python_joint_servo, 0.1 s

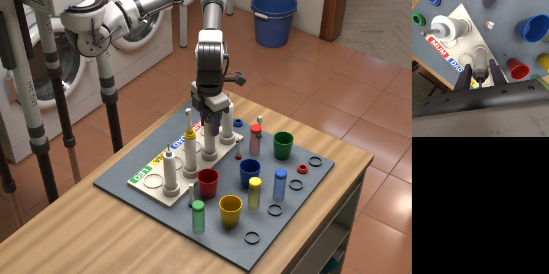R joints -66 103 86 122 77 86 54, 642 21 134, 0 0 -100, 93 -36 0, 39. Torso joints 668. Base. Camera 1347 -955 1151, -45 61 -66, 81 59 -1
arm.servo_j([-1.144, 1.804, 1.503, 2.137, 1.339, 1.501, 0.943])
arm.gripper.move(0.039)
torso.move(0.668)
base.move(0.000, 0.000, 0.000)

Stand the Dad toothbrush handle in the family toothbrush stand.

arm.servo_j([-1.144, 1.805, 1.501, 2.138, 1.338, 1.502, 0.943])
arm.gripper.move(0.045)
